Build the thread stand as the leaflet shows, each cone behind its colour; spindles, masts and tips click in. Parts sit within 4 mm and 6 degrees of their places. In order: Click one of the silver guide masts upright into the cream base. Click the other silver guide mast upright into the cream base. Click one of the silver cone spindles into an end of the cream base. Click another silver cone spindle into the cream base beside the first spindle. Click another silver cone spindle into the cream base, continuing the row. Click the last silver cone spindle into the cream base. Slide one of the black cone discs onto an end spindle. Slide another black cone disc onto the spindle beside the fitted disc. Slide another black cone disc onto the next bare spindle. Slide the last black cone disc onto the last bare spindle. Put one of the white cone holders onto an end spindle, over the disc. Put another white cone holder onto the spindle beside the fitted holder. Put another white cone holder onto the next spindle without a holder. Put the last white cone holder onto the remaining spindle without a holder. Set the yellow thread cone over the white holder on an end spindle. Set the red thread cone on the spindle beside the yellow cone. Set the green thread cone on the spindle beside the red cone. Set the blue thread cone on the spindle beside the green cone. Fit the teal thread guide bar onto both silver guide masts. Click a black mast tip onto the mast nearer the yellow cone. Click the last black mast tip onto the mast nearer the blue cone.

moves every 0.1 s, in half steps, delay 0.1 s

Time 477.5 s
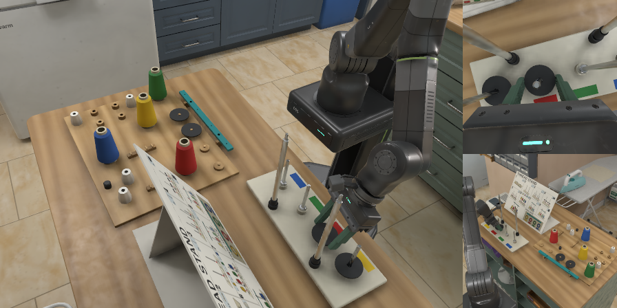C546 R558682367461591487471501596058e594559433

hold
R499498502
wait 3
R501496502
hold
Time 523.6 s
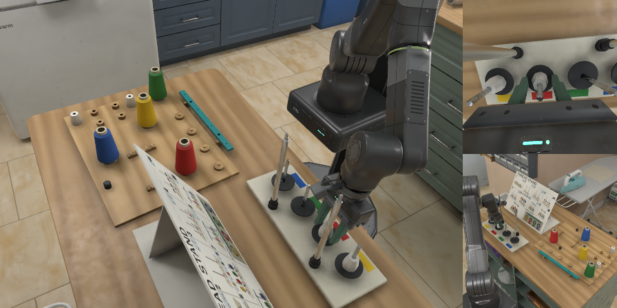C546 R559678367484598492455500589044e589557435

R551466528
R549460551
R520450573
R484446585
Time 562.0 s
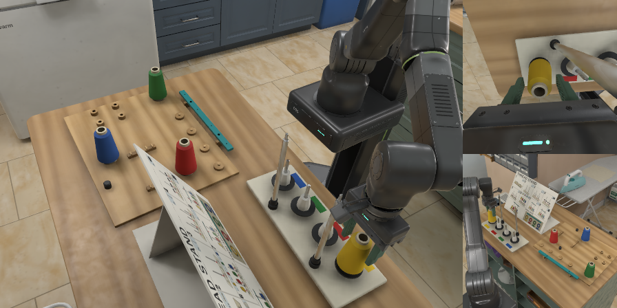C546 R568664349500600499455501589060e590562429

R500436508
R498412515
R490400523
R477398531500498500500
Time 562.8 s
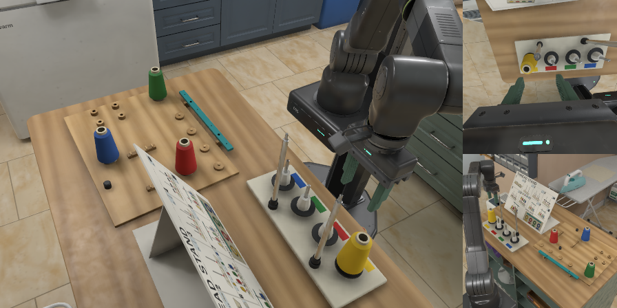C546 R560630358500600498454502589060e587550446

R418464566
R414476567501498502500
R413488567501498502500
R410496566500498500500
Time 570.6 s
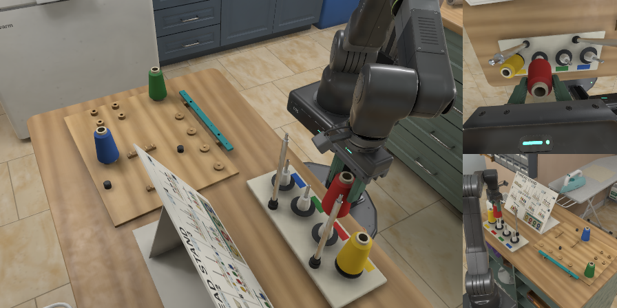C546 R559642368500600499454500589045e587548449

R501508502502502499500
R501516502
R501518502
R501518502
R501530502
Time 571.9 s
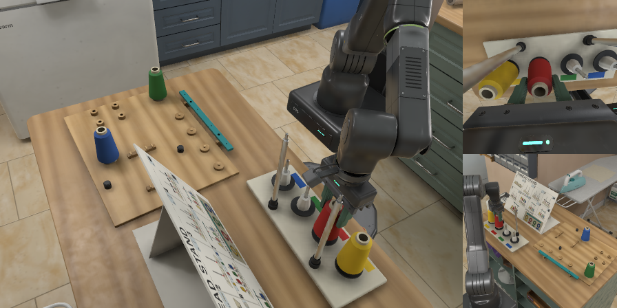C546 R559664367500600500455500589045e586554440

hold
hold
R501498502500500500515
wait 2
R501496502
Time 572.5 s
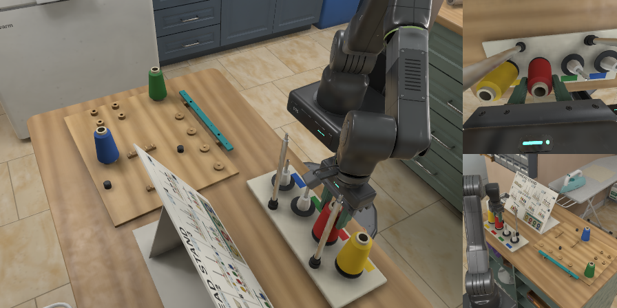C546 R559665367500600500455500589045e586554440

hold
R499492502
R501480504
R502466506
R500442516
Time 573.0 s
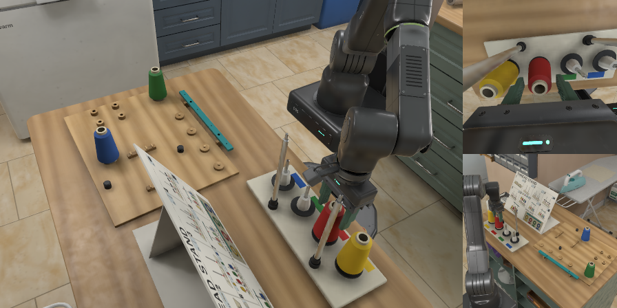C546 R559662368500600500455500589060e586554441

R496420530
R482418548
R466428565
R450442576
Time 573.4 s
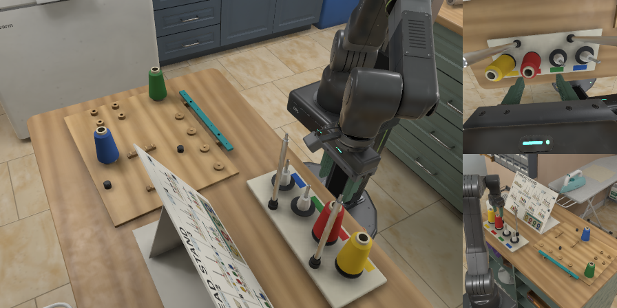C546 R556646375500600500455500589060e586547451

R441456580502498499500
R435470582
R434480584
R432486585500498500500
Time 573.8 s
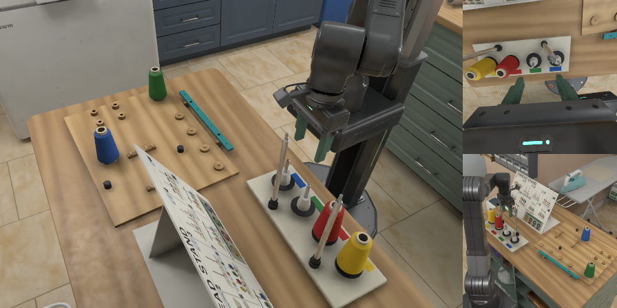C546 R543637393500600500454500589060e584542466

R429490583
R427494584
R427500584
R429502581501498502500
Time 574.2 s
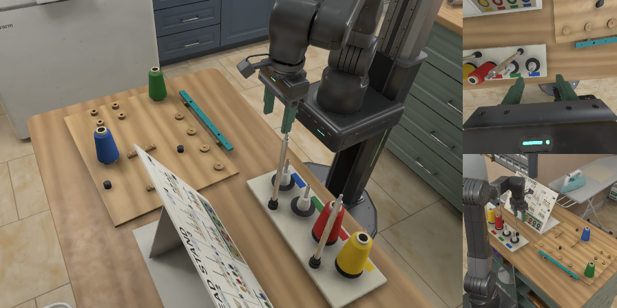C546 R527636411500600499453501588060e582539475

R428504580
R426508580
R426510580502498499500
R426510580
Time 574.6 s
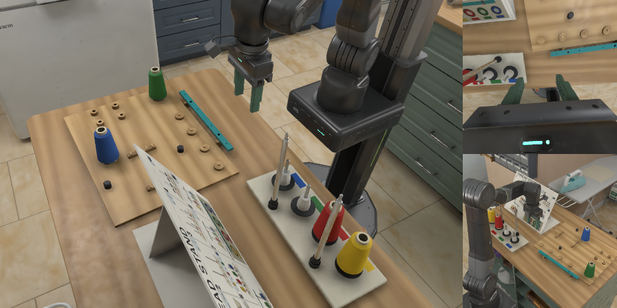C546 R511637429500600499452501588060e578539480

R426512580
R428514580
R428516578501498502500
R426518578
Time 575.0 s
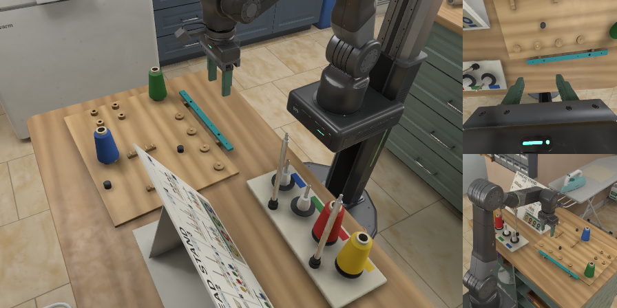C546 R495640447501600500451501587060e571540482

R426518578
R428518578
R427518576502498501500
R427522576
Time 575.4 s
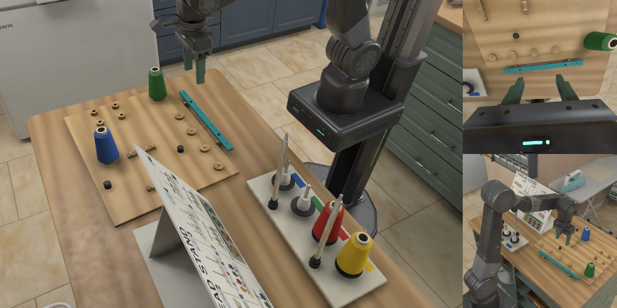C546 R479644464500600500451501587060e560543483

R427522576
R429522575500498500500
R429524575
R431526575
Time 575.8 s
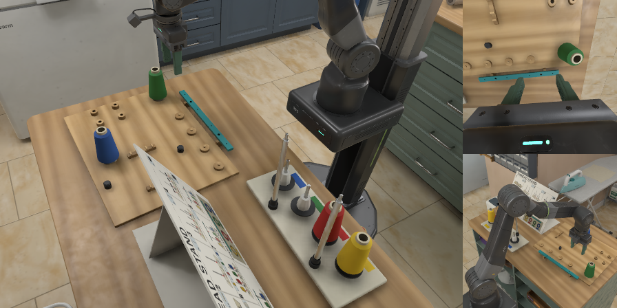C546 R462649481501600500449501586060e546548486

R436526569
R452522552
R470516533
R487506514
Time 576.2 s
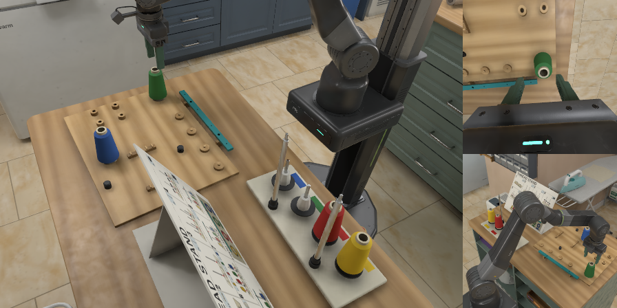C546 R450655494501600500449501586060e533555490

hold
hold
hold
hold
R504498499
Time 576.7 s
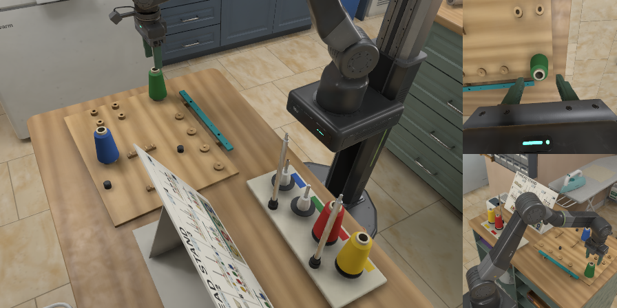C546 R448656495500600500449500586060e532556491

R505498496
hold
hold
hold
R502514501500498500500
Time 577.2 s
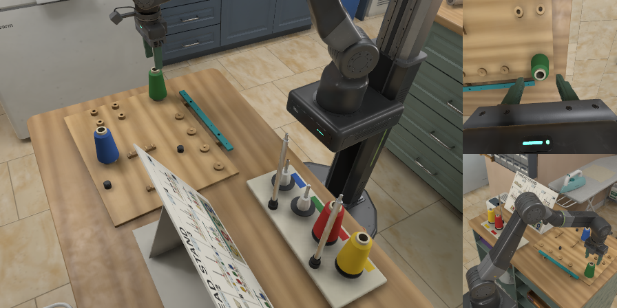C546 R449656495500600500449500586060e532556491

R502532501
R502552499499498502500
R504560499
R504554501
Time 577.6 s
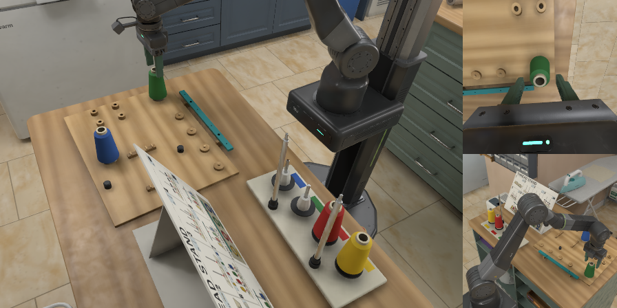C546 R449664495500600500448500585060e529558490

R502538501
R502518499
hold
R504498499
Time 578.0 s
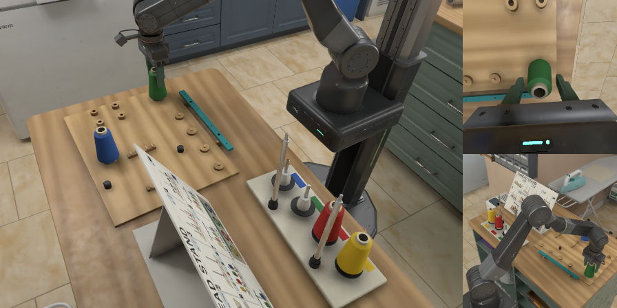C546 R449672495499600499448500585060e526561490

hold
R502498499500500500480
hold
hold
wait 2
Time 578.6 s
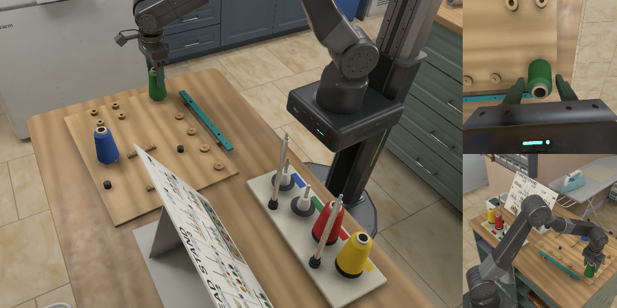C546 R449672495500600499448500585048e526561490

hold
R504496499
R507482496
R515464488
R538452465
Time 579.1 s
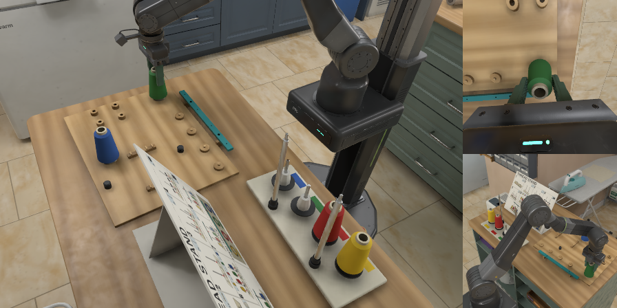C546 R449670495500600499448500585045e527560490

R561448444500502500500
R575452432
R578460427
R580468427
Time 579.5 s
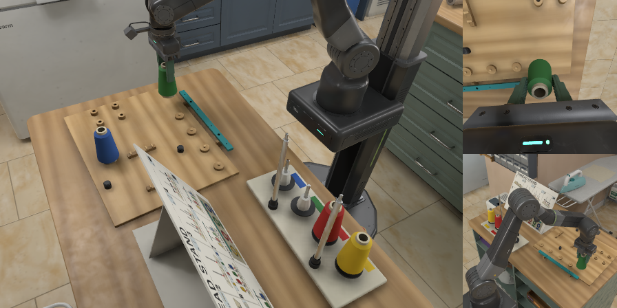C546 R461660484499600500449500586045e539552486

R580470427500502500500
R579472425
R579474425
R579476425499502498500
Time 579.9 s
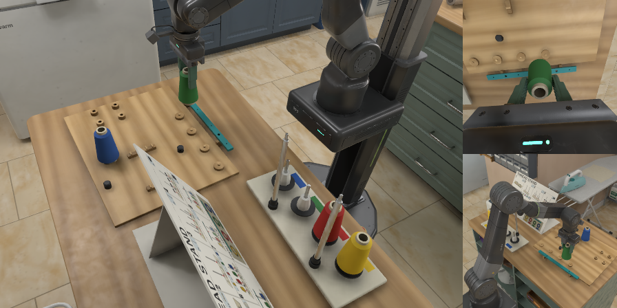C546 R478654467499600500450499586045e555545483

R579476425
R579476425
R581478424498502501500
R578480423
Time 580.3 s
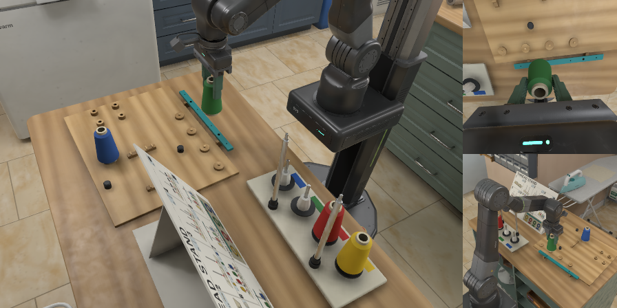C546 R495649450500600500450499587045e567541481

R578480423
R578482423499502498500
R576484421
R576484421
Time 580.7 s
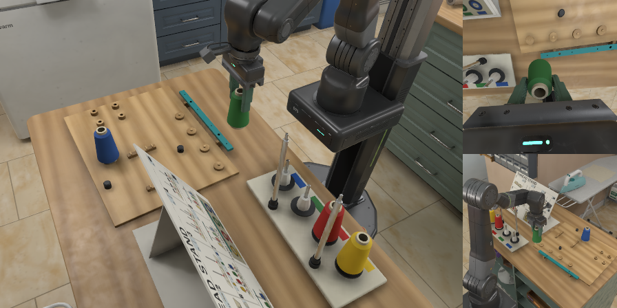C546 R512645433499600500452500588045e577539480

R576484419498502501500
R576486419
R576488419499502498500
R573490416499502498500
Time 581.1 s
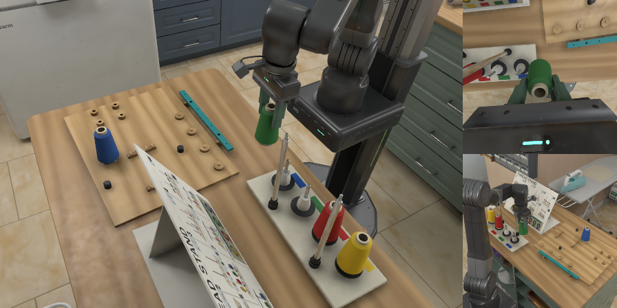C546 R529642416499600500453499588045e582539478

R570492415
R568496413
R560500415498502501500
R536506432
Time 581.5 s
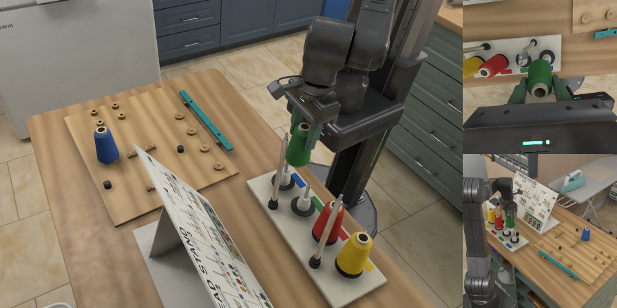C546 R545640397499600500454499589045e585540469

R513510457
R501508479
hold
hold
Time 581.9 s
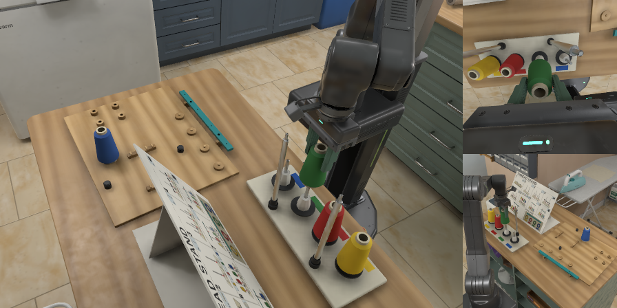C546 R549642386499600500455500589045e585543462

hold
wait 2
R499498504
R497498505
R497498505
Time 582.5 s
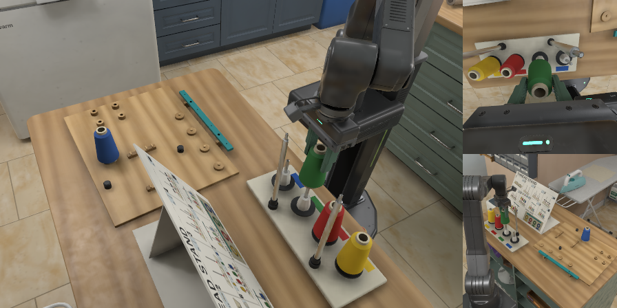C546 R549642386499600500455500589045e585543462

hold
hold
R501508502
R501516502499500498500
R501518502
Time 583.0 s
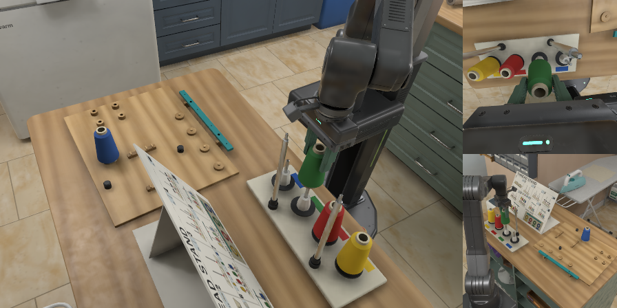C546 R549643386499600500455500589045e585543461

R501520502
R501530504
R501542502
R501552502
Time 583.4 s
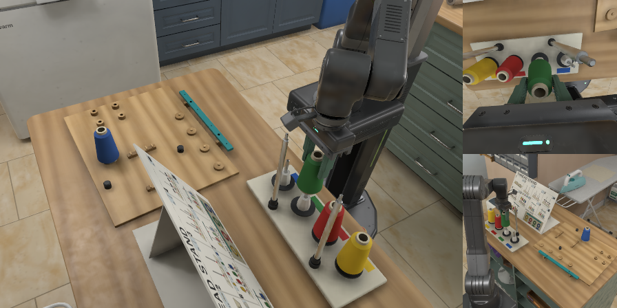C546 R549649386500600500455500589045e584544459

R501556502
R501548502
R501538504
R501524504
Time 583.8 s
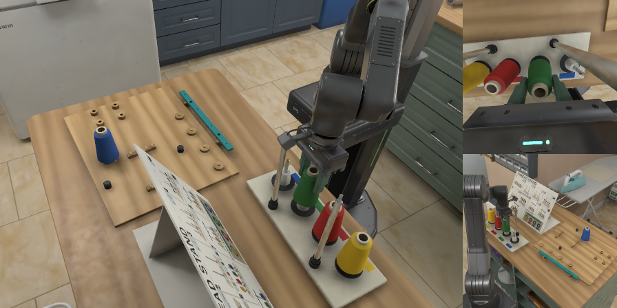C546 R549660386500600500455500589045e583547453

R499514502
R499506502
hold
hold
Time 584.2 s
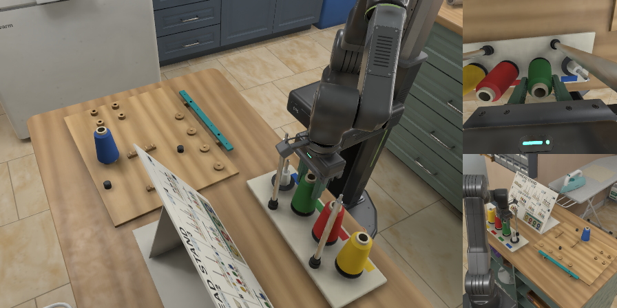C546 R549665386500600500455500589045e582548451

R501498504500500500515
hold
hold
hold
hold
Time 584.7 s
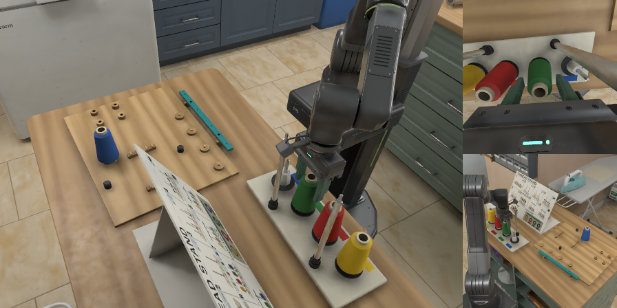C546 R549665386500600500455500589060e582548451

hold
R501496502
hold
R501490502
R503476503
R511456511
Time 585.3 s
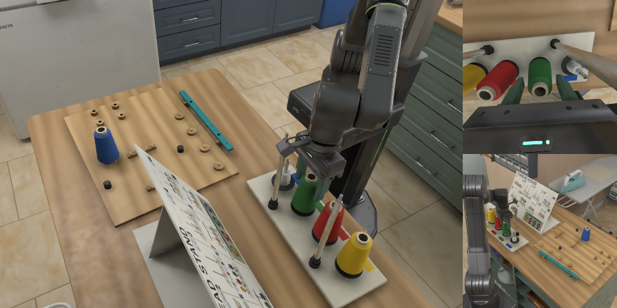C546 R549664386500600500455500589060e582548451

R523436525
R519422538
R500414548
R468422550
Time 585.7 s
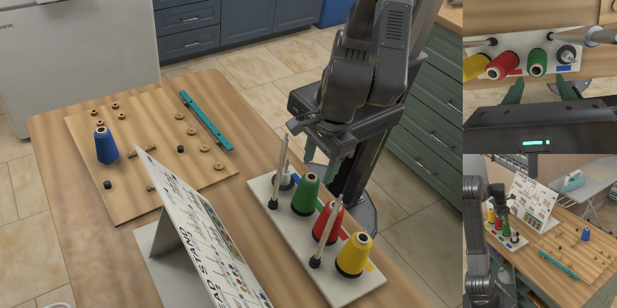C546 R553651391500600499455500589060e586543462

R436440548500498500500
R417462545
R406476542
R400486535502498499500
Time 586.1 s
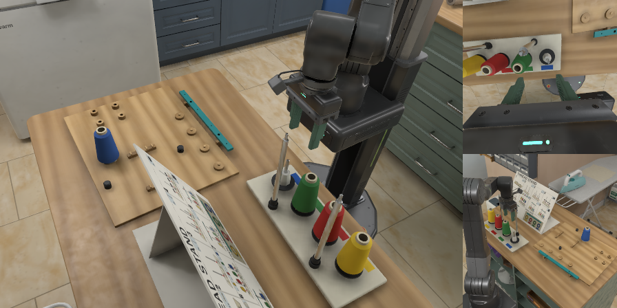C546 R541637401500600499454501589060e584540473

R399496532
R398502530
R398504530501498502500
R398508528
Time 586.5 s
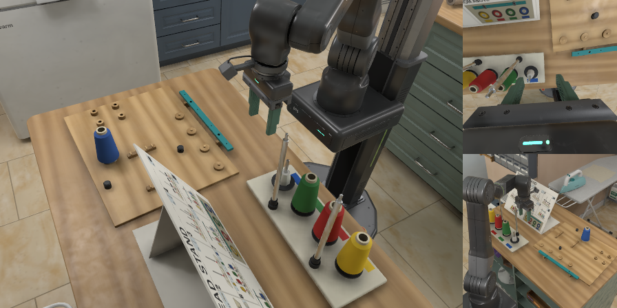C546 R518636408501600500453501588060e576541471

R397510526
R397512524500498500500
R399514523
R399516523
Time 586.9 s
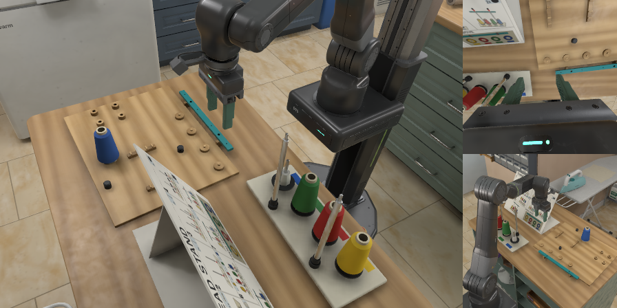C546 R495638414501600500451501587060e564546466

R399518523501498502500
R400520521
R400520521
R400520521
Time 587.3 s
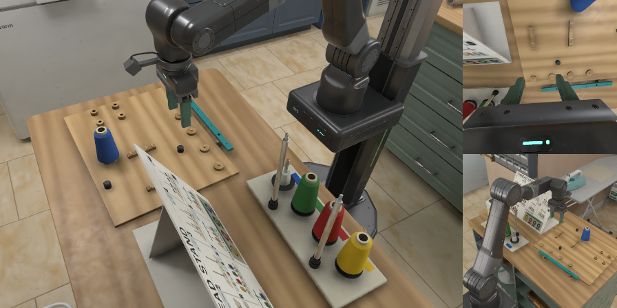C546 R472642419501600500450500587060e549554461

R399522519498498501500
R401524518
R401526518
R401526517501500502500
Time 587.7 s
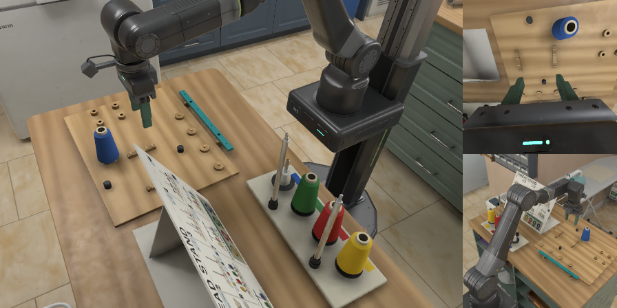C546 R450648423501600499449501586060e532566458

R403528516501498502500
R421526513
R447520510
R471510506
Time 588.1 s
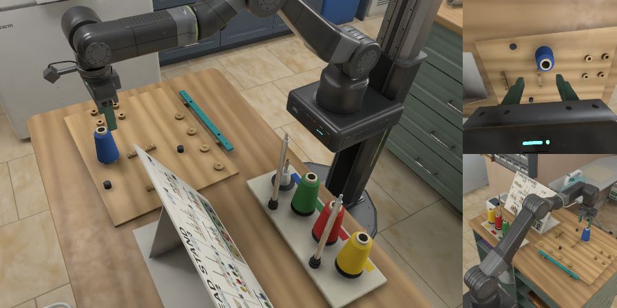C546 R429654426501600500449501586060e516583456

hold
R500500500
hold
hold
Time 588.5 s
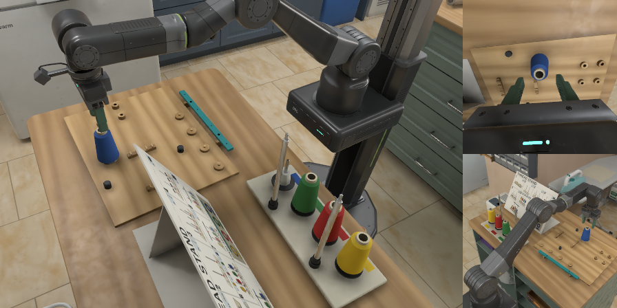C546 R425655427500600499449501586060e513588456

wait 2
R504498499
hold
R504498499
hold
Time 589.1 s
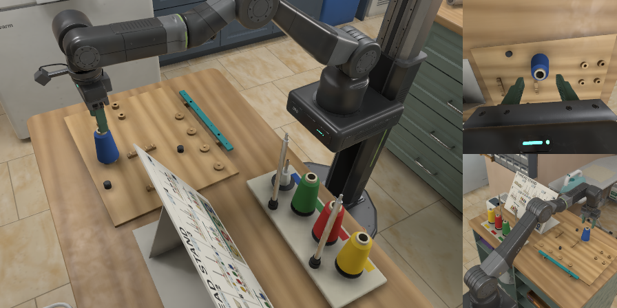C546 R425656427500600500449501586060e513588456

hold
R502514501
R502532501501500502500
R501550502
R501560502
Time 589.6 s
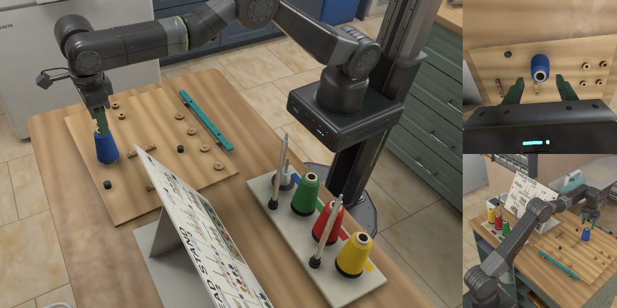C546 R425659427500600500449500586060e513588456

R501554502
R502538499
R504518501
hold
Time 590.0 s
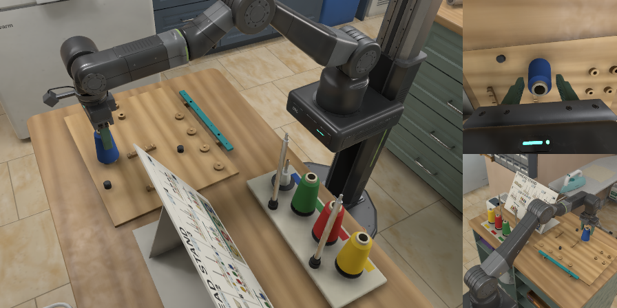C546 R425671427500600500449500586060e511591455

hold
R500498500
hold
hold
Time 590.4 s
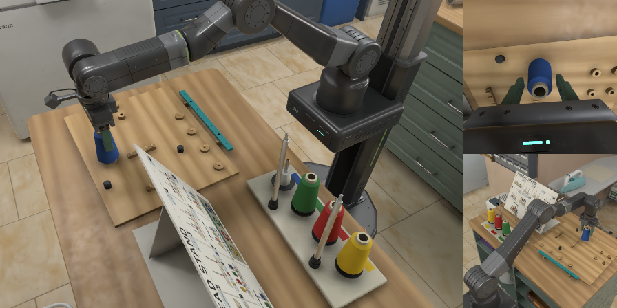C546 R425671427500600500449500586060e511591455

R502498501500498500480
hold
R502498501500500500500
hold
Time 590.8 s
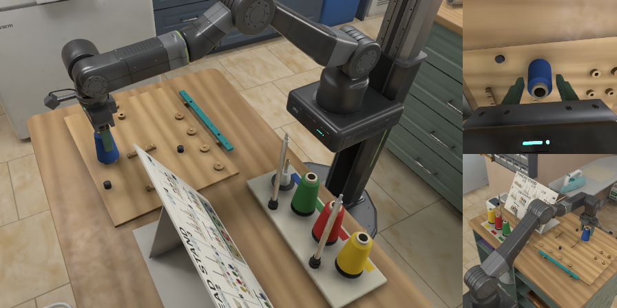C546 R425672427500600500448500585054e511591455

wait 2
R504494499
R506482500
R516466498
R544452492
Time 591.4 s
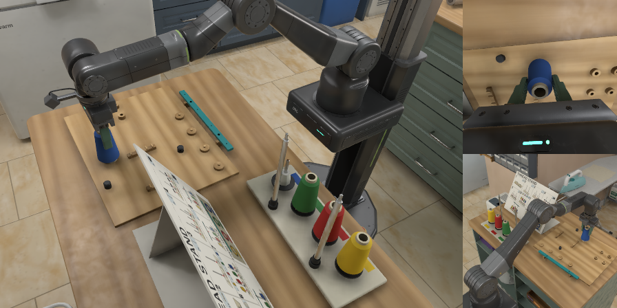C546 R425670427500600500448500586045e512590455

R571442487500502500500
R589446486
R595454484500502500500
R599462482
